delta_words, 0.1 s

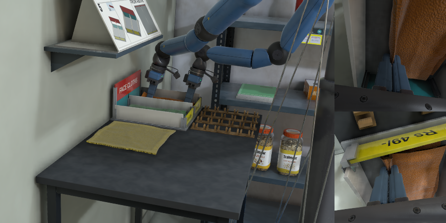R 121 540 1915, -24 97 -9, -25 -15 -95, 6. L -47 540 1959, -23 97 2, -26 -5 -96, 5. Base. Camera 1395, 2 30 96, 100 -6 0

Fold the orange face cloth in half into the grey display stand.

R right 0 open 20 L down 1 tipaway 0 open 21 B500500500
